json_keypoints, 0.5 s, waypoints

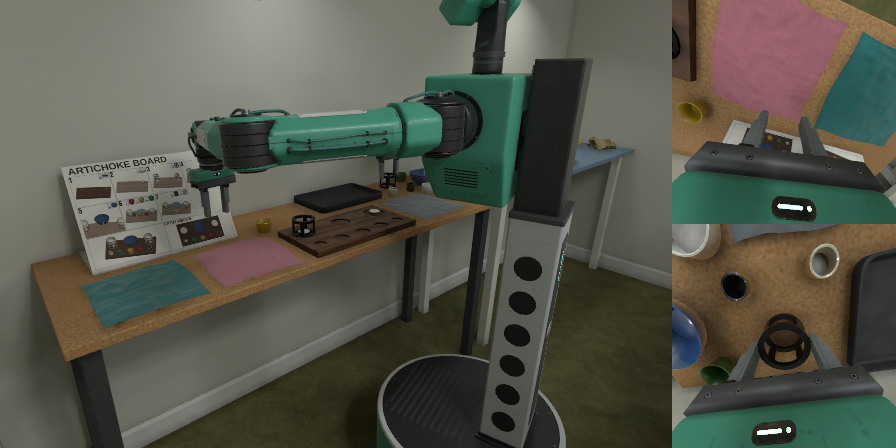R 577 -512 64, -1 0 -100, 29 96 -1, 72. L 636 395 145, 0 0 -100, 15 99 0, 46. Base. Camera -270 1142 523, 53 -77 -35, -83 -56 -1
{"right": {"points": [577.9, -511.6, 184.3, 563.8, -555.9, 64.6, 590.6, -468.2, 64.1]}, "left": {"points": [636.0, 395.6, 264.6, 640.8, 427.9, 144.6, 631.2, 362.9, 144.7]}, "base": [0.0, 0.0, 0.000]}

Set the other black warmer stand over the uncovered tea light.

{"right": {"points": [566.2, -480.6, 256.5, 553.0, -522.2, 136.8, 578.1, -440.2, 136.3]}, "left": {"points": [635.3, 395.8, 265.0, 640.3, 428.0, 145.0, 630.7, 363.1, 145.1]}}
